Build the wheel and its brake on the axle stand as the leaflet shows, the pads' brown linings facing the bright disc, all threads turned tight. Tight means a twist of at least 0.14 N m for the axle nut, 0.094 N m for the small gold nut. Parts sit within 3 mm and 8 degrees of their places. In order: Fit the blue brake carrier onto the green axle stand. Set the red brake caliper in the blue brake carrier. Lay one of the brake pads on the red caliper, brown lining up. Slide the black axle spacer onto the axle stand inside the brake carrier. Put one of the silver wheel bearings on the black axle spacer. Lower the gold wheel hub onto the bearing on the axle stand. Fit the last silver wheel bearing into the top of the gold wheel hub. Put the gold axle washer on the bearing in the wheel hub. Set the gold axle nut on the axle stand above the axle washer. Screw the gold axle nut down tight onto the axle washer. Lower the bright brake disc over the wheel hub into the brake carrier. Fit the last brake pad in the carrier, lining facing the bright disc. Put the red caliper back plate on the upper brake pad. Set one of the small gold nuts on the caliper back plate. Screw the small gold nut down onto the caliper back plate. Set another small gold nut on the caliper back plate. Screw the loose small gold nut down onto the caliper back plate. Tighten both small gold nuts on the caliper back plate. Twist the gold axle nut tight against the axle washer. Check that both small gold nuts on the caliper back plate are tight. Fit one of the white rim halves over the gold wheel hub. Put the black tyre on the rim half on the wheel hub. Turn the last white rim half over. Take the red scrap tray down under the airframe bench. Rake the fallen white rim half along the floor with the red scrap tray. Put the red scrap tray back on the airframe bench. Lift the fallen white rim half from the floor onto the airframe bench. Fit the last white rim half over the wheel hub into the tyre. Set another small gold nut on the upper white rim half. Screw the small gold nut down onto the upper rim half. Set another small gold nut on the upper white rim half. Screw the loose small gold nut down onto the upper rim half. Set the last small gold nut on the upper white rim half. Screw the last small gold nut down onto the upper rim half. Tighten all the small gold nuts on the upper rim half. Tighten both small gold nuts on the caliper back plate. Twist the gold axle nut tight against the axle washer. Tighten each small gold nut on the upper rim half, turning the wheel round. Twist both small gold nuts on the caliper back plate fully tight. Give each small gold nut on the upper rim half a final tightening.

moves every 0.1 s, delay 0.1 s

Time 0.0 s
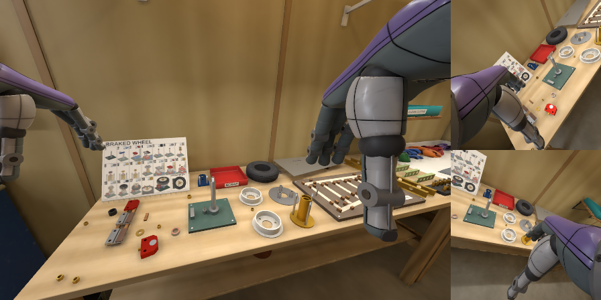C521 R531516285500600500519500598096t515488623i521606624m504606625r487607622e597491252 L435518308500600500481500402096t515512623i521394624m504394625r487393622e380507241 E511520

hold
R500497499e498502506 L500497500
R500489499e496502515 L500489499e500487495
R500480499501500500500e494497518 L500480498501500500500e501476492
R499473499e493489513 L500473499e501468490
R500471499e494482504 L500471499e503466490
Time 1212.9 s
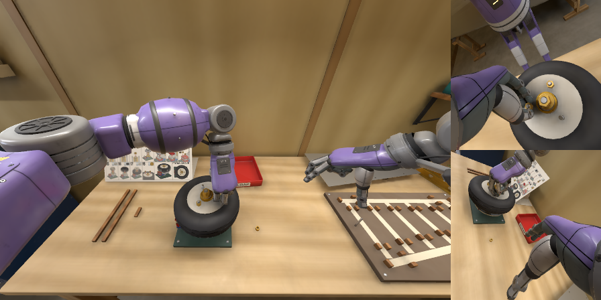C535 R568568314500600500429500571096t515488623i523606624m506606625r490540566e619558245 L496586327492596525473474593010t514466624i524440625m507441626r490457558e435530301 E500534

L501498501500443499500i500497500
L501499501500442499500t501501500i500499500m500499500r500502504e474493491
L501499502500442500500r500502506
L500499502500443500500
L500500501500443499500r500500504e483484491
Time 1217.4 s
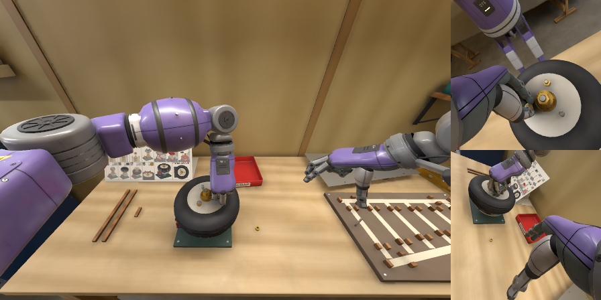C535 R568568314500600500429500571096t515488623i523606624m506606625r490540566e619558245 L496586327497597526488474596007t516464624i524443625m506441626r489457556e437529302 E500534

L502499501500454500500t500502500i500498500m500497500
L502498501500445500500t499504500i500494500m500495500r500501502
L502498501500443499500t499505500m500497500r501502506e474495492
L501498502500442499500t499503500r501503506
L500498502500443499500m500500499r500502506
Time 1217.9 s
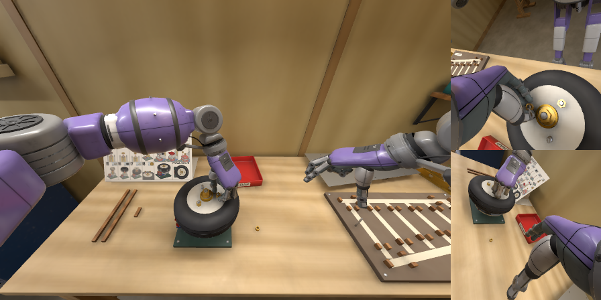C535 R568568314500600500429500571096t515488623i523606624m506606625r490540566e619558245 L497586327478596515420474554017t515469624i524437625m506437626r490458560e428528299 E500534

L500499501500443500500r500501505e481487491
L500500501500443500500i500501500
L500501501500443499500e490481493
L499502501500443499500
L499501502500442499500
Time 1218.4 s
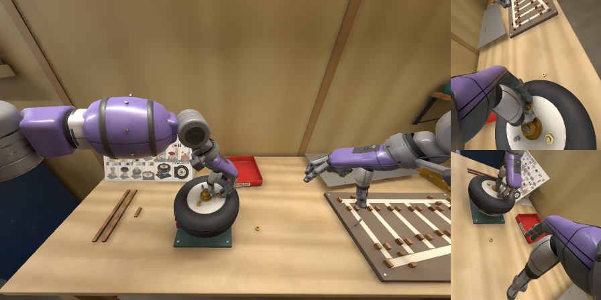C535 R568568314500600500429500571096t515488623i523606624m506606625r490540566e619558245 L496586327476597490412474460017t515469624i524437625m506437625r490460566e419521295 E500534

L499502502500442499500
L499502501500443499500e513490504
L499502500500447500500
L499502500500465500500i500498500
L500502500500486500500
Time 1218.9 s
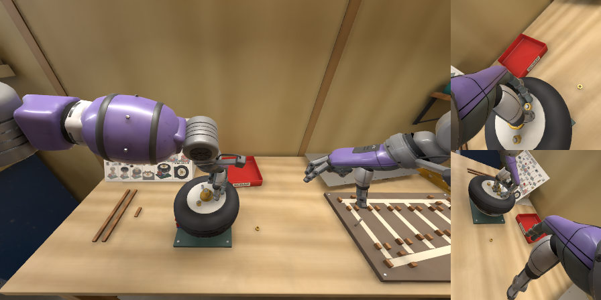C535 R568568314500600500429500571096t515488623i523606624m506606625r490540566e619558245 L496586327496597475484475405017t515469624i524439625m506437625r490460566e422515296 E500534

Li500497501
L500501500m501500500
L500501500499501500500t500497500i500499501m501502500
L500501500499502500500t500495500i500503500m500504500
L500502500499503500500t500495500i500504500m500504500
L500502500499504500500t500495500i500504500m500504500
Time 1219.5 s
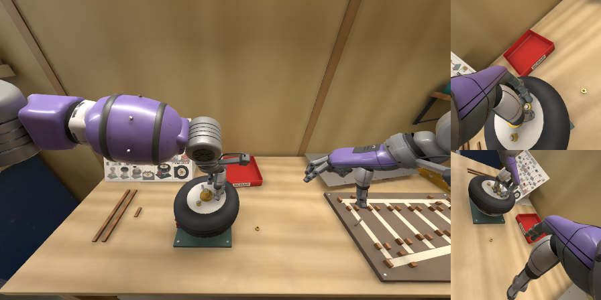C535 R568568314500600500429500571096t515488623i523606624m506606625r490540566e619558245 L497586327497597475488475404013t515467624i523440625m506439625r490460566e423515296 E500534

L500501499500505500500t500501500i500499500m500504500
L500501499500509500500t500498499i500499500m500501500
L501501499500515500500t501492497i500502499m500502498r500500499
L501501499499530500500t501487495i499506498m500504497r500500497e492502497
L501501498499546500500t501486495i499507498m499506497
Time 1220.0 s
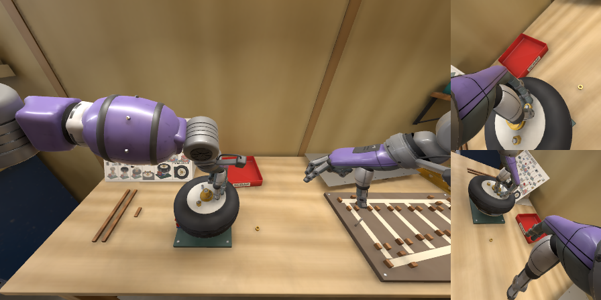C535 R568568314500600500429500571096t515488623i523606624m506606625r490540566e619558245 L497586327493597476475475406008t515465624i523442625m506441625r490460565e422516296 E500534

L502500499500554500500r500500497
L501500500500555500500t500489497m500507497r500500497e494512499
L501501499500556500500i499504499
L501501499500557500500r500500497
L501501499500556500500e511515507
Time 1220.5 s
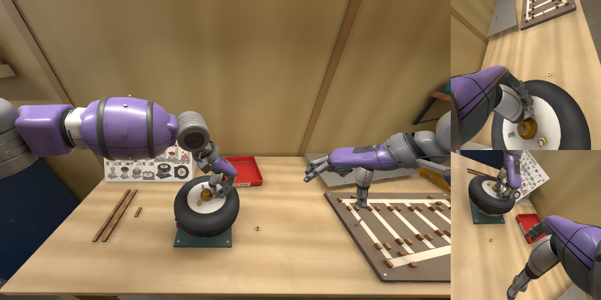C535 R568568314500600500429500571096t515488623i523606624m506606625r490540566e620558245 L496587327476596490411474462004t516462624i524445625m506441625r490460561e419521295 E500534

L501500499500556500500t499489496r500499497
L501500499500557500500
L501501499500556500500e523509509
L500501499500557500500t496498500i499502499m500504498r500498499
L500501499500557500500t495499500i499501499r500499501e526503508
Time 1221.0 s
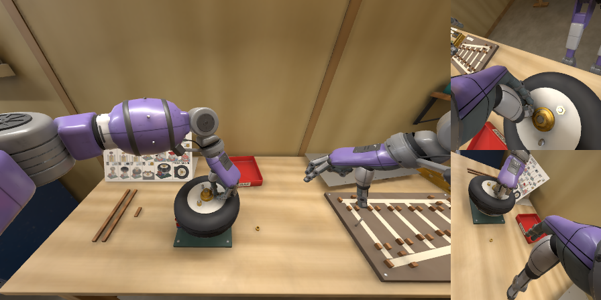C535 R568567314500600500429500571096t515488623i523606624m506606625r490540566e620558245 L496586327478596515420473554003t518460623i524444625m506441626r490459557e427527299 E500534

L500501499499556500500
L500500499499554501500t498493498i500502500m500504498r500501503
L500500499500535501500t502491497i499503499r500500501
Lt502490497i499504499m500504498e505497501
Lt501489497m500505498
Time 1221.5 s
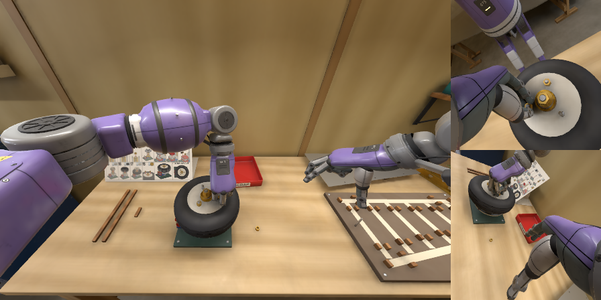C535 R568568314500600500429500571096t515488623i523606624m506606625r490540566e619558245 L496587327498597526492474596005t515463624i524443625m506442625r490458559e437529302 E500534

Li499505499r500500499
Lt501491497i499504499m500504498
L501501500500499500500t500497499i500501499m500501499
L501501500500497500500t500501500i500499500m500499500r500500501
L501500500500493500500t500501500i500498500m500498500
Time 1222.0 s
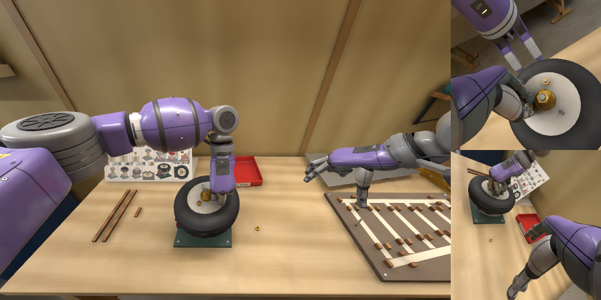C535 R568568314500600500429500571096t515488623i523606624m506606625r490540566e620558245 L496587327499597526493474596006t515463624i524443624m506442625r490458558e438528302 E500534

L501500500500487501500t500502500i500497500m500497500
L502499500500471501500t500502500i500497500m500497500
L502498501500454500500t500503499i500496500m500496500e481497495
L501498501500444500500
L500498501500443500500t500502500i500499500r500500501
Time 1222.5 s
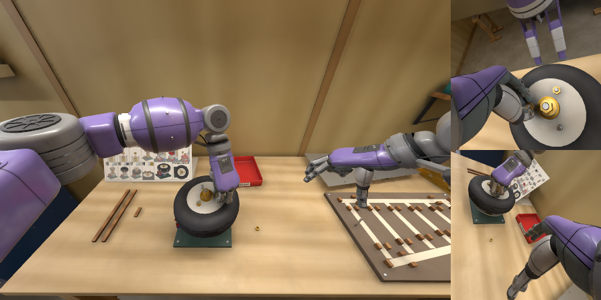C535 R568568314500600500429500571096t515488623i523606624m506606625r490540566e619558245 L497586327486597522447474581014t515467624i524439625m506438625r490458559e433528301 E500534

L501498501500444500500r500501504e476492491
L501499502500444500500t500501501i500499501r500501505
L501499502500443499500r500501505e481484491
L500501502500443499500t500501500r500501503
L499500502500443499500
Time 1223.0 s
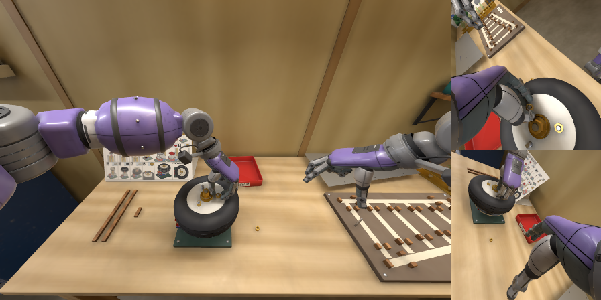C535 R568568314500600500429500571096t515488623i523606624m506606625r490540566e619558245 L497586327474597500404474497017t515469625i524437625m506437625r490459565e422524297 E500534

L499501501500443499500
L499501501500442500500e502483498
L499502501500443500500
L499502501500442500500e512486503
L499503501500446499500
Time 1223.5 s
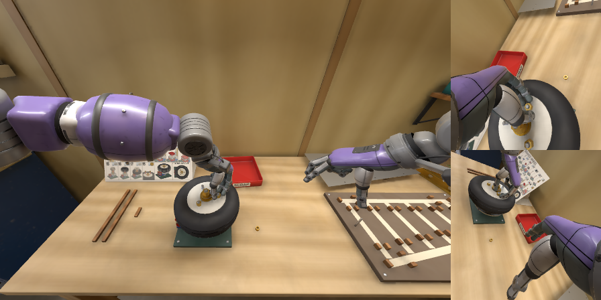C535 R568568314500600500429500571096t515488623i523606624m506606625r490540566e619558245 L497586327487597478452474416017t515469624i524438625m506437625r490460565e420516295 E500534

L499502501500466500500
L499502500500486500500
Li500497501
Li500496501
Lt500497500i500500501m500503500r500500501
L500502500499502500500t500495500i500503500m500505500
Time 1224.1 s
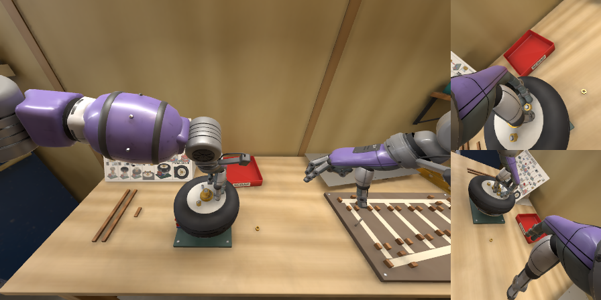C535 R568568314500600500429500571096t515488623i523606624m506606625r490540566e619558245 L497586327498597475489475404017t515469624i524439625m506437625r490460565e424513296 E500534

L500502500499503500500i500504500m500505500
L500502499499504500500t500496500i500505500m500505500
L500501499499505500500t500499500i500504500m500499500
L500501499499509500500t500501500i500504500m500499500
L500501499500515500500t500496499i500501500m500503499r500500499
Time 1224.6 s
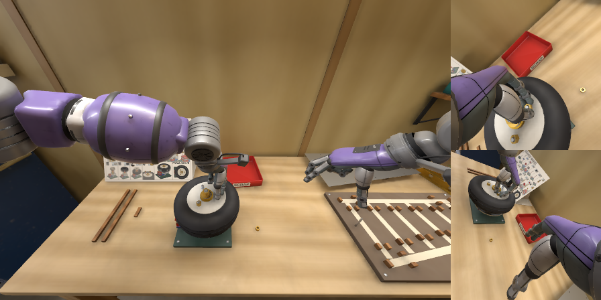C535 R568568314500600500429500571096t515488623i523606624m506606625r490540566e619558245 L497586327496597475484475405008t515465625i524444625m506441626r490460566e423514296 E500534

L501501498500530500500t501490497i499503499m500507498r500500497e493502497
L501501498499546501500t501485495i499505497m500508497
L501501498499555501500r500500497
L501502499500556500500i498506497m499508496r500500497
L500502499500556499500i498506498m499509496r500500497e499514502
